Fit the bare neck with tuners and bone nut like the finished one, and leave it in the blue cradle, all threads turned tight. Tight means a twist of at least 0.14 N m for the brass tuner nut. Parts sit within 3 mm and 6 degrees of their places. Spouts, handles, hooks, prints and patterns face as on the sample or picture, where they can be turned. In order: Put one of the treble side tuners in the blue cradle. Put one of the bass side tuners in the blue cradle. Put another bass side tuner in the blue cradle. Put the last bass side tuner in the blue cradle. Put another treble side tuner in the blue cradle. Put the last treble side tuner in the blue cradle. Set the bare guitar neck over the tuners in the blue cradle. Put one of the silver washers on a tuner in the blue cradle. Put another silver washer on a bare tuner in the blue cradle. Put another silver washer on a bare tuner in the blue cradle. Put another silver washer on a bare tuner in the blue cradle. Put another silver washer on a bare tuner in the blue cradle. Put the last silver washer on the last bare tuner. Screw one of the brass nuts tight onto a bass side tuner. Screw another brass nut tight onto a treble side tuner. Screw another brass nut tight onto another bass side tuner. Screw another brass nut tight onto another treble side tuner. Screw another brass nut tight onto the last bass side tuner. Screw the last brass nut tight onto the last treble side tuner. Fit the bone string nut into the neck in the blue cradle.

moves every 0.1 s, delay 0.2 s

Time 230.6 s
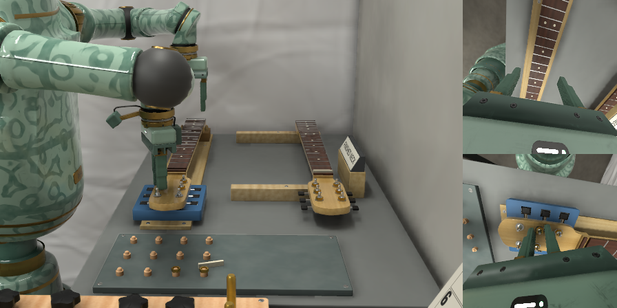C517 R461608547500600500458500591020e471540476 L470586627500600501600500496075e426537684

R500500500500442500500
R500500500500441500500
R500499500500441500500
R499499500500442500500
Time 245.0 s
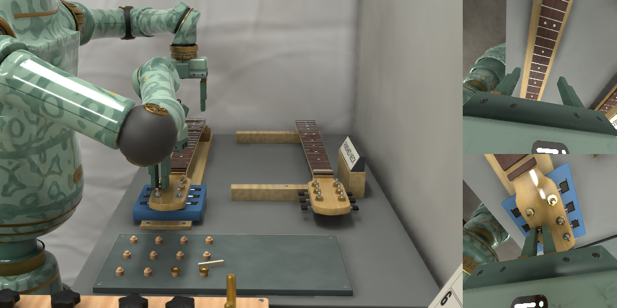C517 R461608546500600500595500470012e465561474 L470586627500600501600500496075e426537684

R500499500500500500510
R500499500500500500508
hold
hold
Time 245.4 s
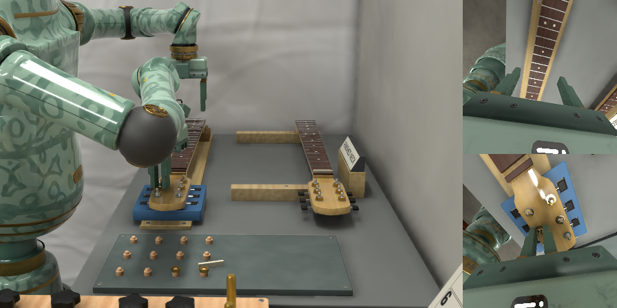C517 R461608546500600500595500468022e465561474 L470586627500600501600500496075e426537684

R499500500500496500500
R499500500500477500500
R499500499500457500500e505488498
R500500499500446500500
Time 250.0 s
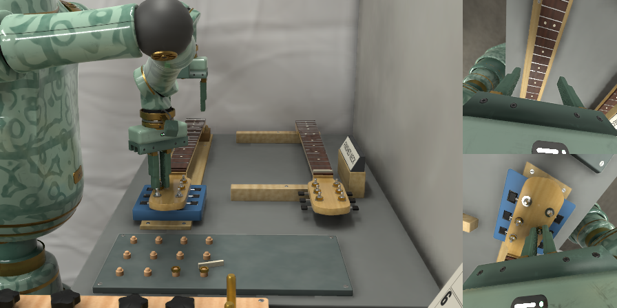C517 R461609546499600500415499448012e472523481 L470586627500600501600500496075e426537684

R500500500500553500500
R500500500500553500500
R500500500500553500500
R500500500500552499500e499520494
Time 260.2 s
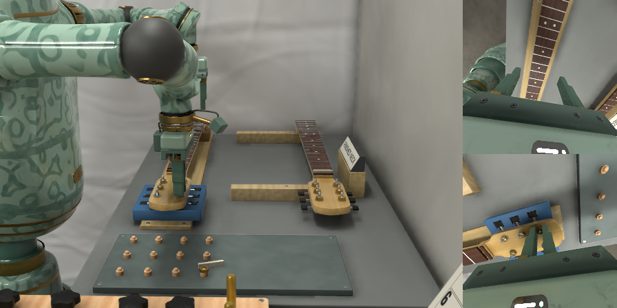C517 R471608536500600499482499402012e470529468 L470586627500600501600500496075e426537684

R500501500500556500500
R500500501500556500500
R500500501500556500500
R500500501501556499500
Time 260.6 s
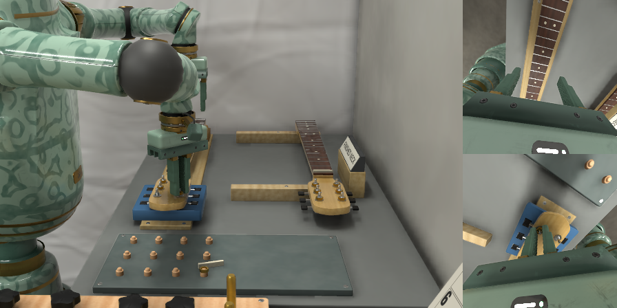C517 R471608536499600500417499444012e469536466 L470586627500600501600500496075e426537684

R500500500501556499500e496521496
R500500500500555500500
R500500500500556500500
R500500500500556499500
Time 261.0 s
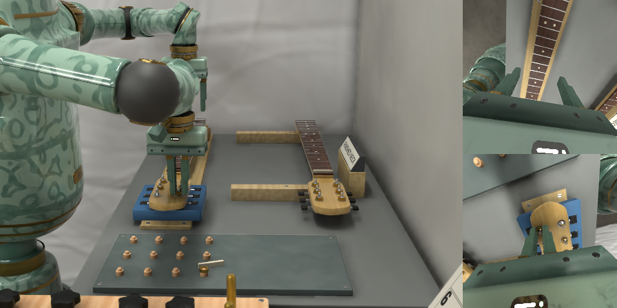C517 R471608536500600500402500520012e468543464 L470586627500600501600500496075e426537684

R501500500500555499500
R501500500500555500500
R501500501500555500500
R501500500500556499500
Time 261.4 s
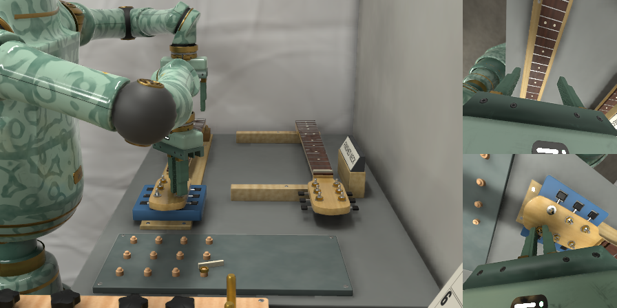C517 R471608536499600500446500584012e466550464 L470586627500600501600500496075e426537684

R501500500500556499500e497508500
R501500500501555499500e499502499
R501500500500555499500e500500500
R501500500500555500500e500500500
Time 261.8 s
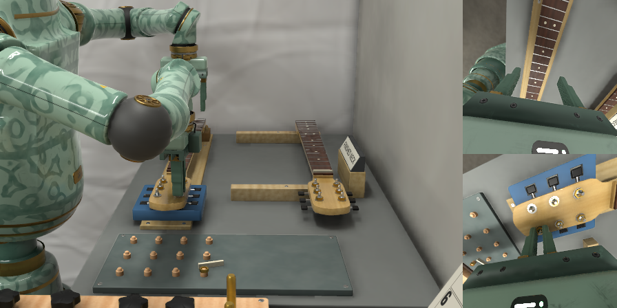C517 R471608536499600500523500597012e465556464 L470586627500600501600500496075e426537684

R501500500500555500500e500500500
R501500500500555499500e500501500
R501500500500555499500e499502500
R501500500500556500500
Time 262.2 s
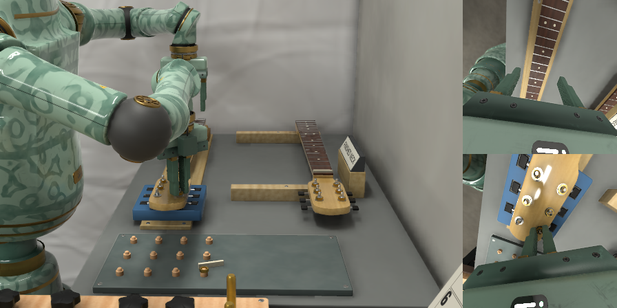C517 R471608536499600500585500552012e465556464 L469586627500600501600500496075e426537684

R501500500500556500500
R501500500500555499500
R501500500500551499500
R500500500500533500500
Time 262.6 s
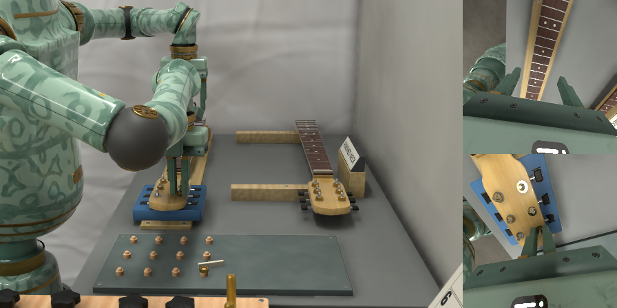C517 R471608536499600500597501475012e463560465 L470586627500600501600500496075e426537684

R500500500500513500500
hold
hold
R500500500500500499510
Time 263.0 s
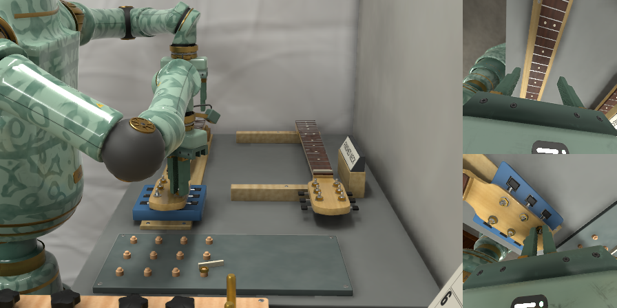C517 R471608536499600500580500440012e462564465 L470586627500600501600500496075e426537684

R500500500500500500508
hold
hold
R500499500500496499500
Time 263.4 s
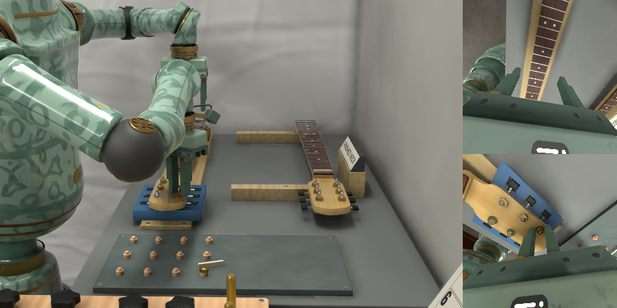C517 R471608536499600500580500440020e462564465 L470586627500600501600500496075e426537684

R500499500500477499500
R500500500500456500500
R499500500500444501500
R499500499500442500500
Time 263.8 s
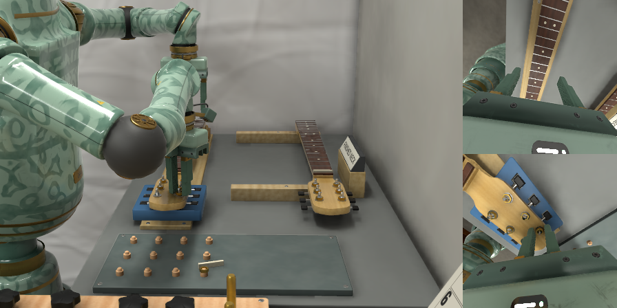C517 R472608536500600500591500459020e462563465 L470586627500600501600500496075e426537684

R499499499500442500500
R500499500500442500500
R500499500500442500500
R500500500500441500500
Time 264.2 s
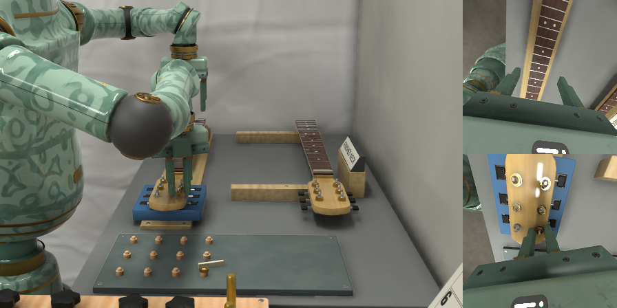C517 R471608536500600500592500539020e465555464 L470586627500600501600500496075e426537684

R499500499500442500500
R499499499500442500500
R499499500500442500500
R499499500499442500500
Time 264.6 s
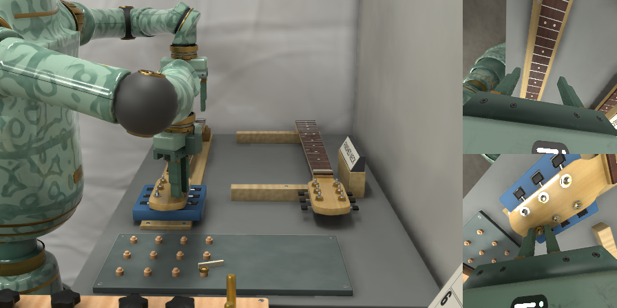C517 R471608536500600500532500595020e467547464 L470586627500600501600500496075e426537684

R500500500499442500500
R500499500500442500500
R500499500500442500500
R499499500500442500500
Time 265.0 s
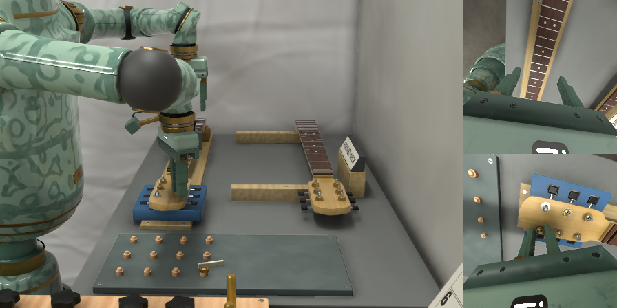C517 R471608536500600500451500587020e469539465 L470586627500600501600500496075e426537684

R499500500500442500500
R499500500500441501500
R500499499500442500500
R500499499500442500500
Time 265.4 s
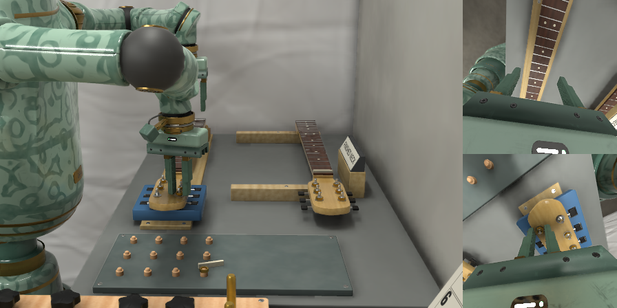C517 R471608536500600500403500522020e470531467 L470586627500600501600500496075e426537684

R499499500500442500500
R500500500499441500500
R500500500499441500500
R500499500500442500500
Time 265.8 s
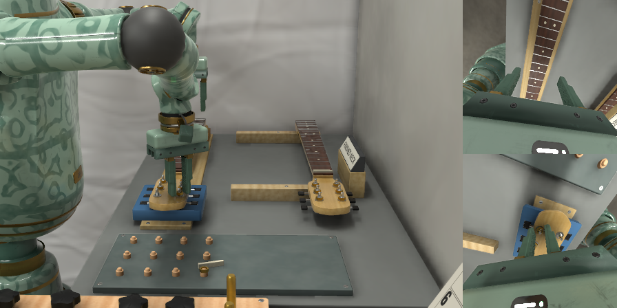C517 R471608536500600500418500443020e470525469 L470586627500600501600500496075e426537684

R499499500500442500500
R499499499500442500500
R499500500499442501500
R500500500499442500500
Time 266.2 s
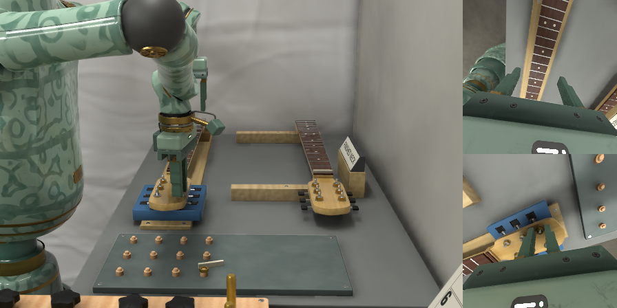C517 R471608536500600500488500401020e470519471 L470586627500600501600500496075e426537684

R500499500500441500500
R499499499500445500500
R500500499500465500500
R500500500
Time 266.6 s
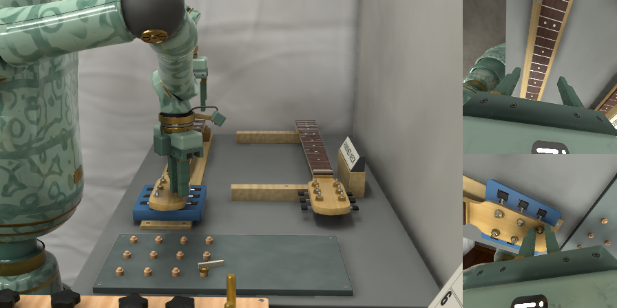C517 R471608536500600500566500425020e470515474 L470586627500600501600500496075e426537684

R500499500500498500500
R499499500500500500480
hold
hold
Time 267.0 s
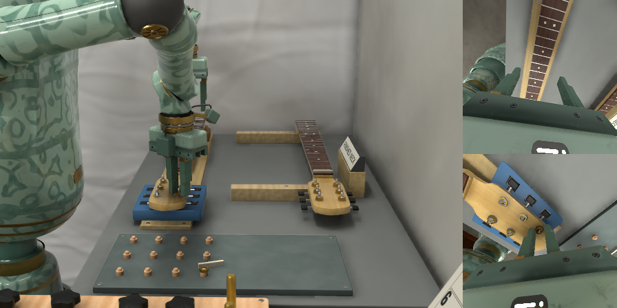C517 R471608536500600500580500440015e469513475 L470586627500600501600500496075e426537684

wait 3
R500500500500523500500
R500500500500546500500
R500500500500557500500
R500500500500557500500
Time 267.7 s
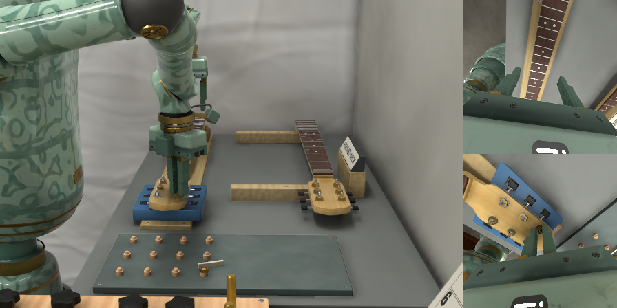C517 R471608536500600500573500432012e469514475 L470586627500600501600500496075e426537684

R500500500501557500500
R500500500501557500500
R500500500501557500500
R500500500500557500500
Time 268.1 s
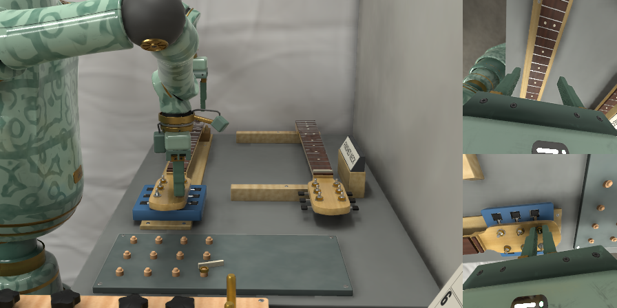C517 R471608536499600500500500400012e470518472 L470586627500600501600500496075e426537684

R500500500500557499500
R500500500500558499500
R500500500501558499500
R500500500501557500500
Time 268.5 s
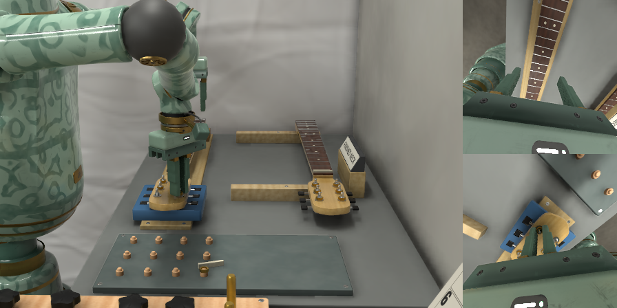C517 R471608536499600500427499432012e470523470 L470586627500600501600500496075e426537684

R500500500500557500500
R500500500500557500500e499519494
R500500500500557499500
R500500500500557499500
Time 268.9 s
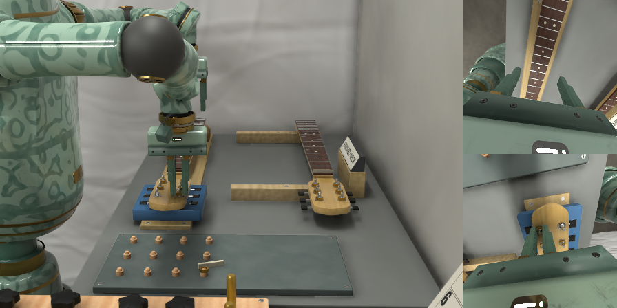C517 R471608536499600500400499508012e470529468 L470586627500600501600500496075e426537684

R500500500500558500500
R500500500500558500500
R500500500500557499500
R500500500500557499500
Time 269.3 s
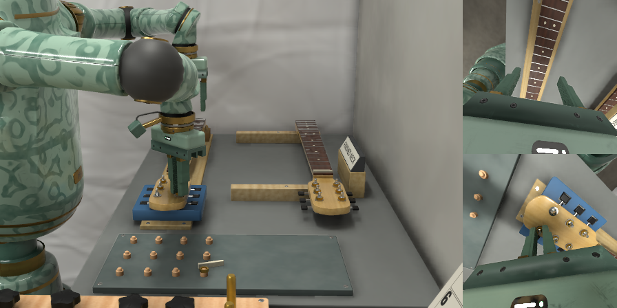C517 R471608536499600500438500578012e469536465 L470586627500600501600500496075e426537684

R500500500500557500500
R500500500500557500500
R500500500500558499500
R500500500500558499500
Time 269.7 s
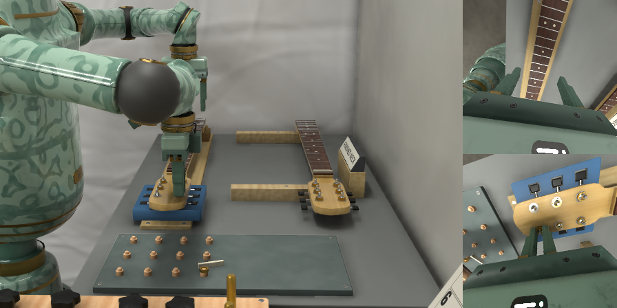C517 R471608536499600500515500599012e468543464 L470586627500600501600500496075e426537684

R500500500500557500500
R500499500500557500500
R500499500500557500500
R500499500501557500500
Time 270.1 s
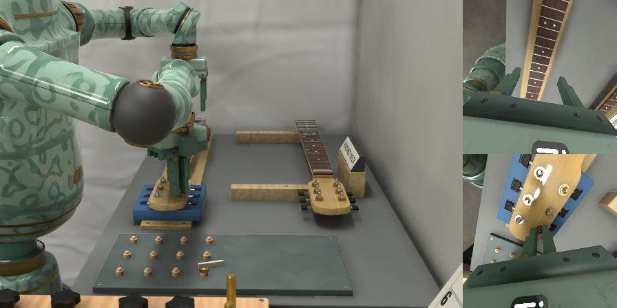C517 R471608536500600500583500556012e466551464 L470586627500600501600500496075e426537684

R500499500500557499500
R500499500500553499500
R500499501500534500500
R500499500501514500500
